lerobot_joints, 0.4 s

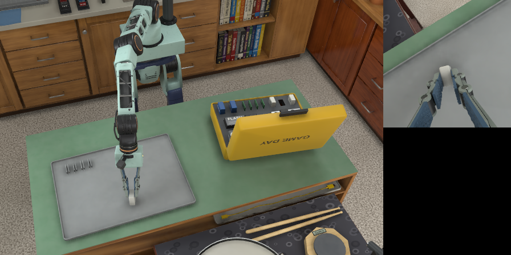R joints 28 74 25 36 -27 54 5, 775 -272 943, 33 -10 -94, -29 -96 0, 19. Torso joints 431. Base. Camera 1693 -384 2294, -63 24 -74, 33 94 2
{"j1.pos": 27.7, "j2.pos": 74.0, "j3.pos": 24.8, "j4.pos": 35.5, "j5.pos": -26.8, "j6.pos": 53.6, "j7.pos": 4.6, "grip.pos": 14, "t1.pos": 430.6, "forward.pos": 0.0, "left.pos": 0.0, "turn_left.pos": 0.0}

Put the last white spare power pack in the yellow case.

{"j1.pos": 27.7, "j2.pos": 73.0, "j3.pos": 24.8, "j4.pos": 35.9, "j5.pos": -26.6, "j6.pos": 54.1, "j7.pos": 4.6, "grip.pos": 7, "t1.pos": 430.7, "forward.pos": 0.0, "left.pos": -0.2, "turn_left.pos": 0.0}
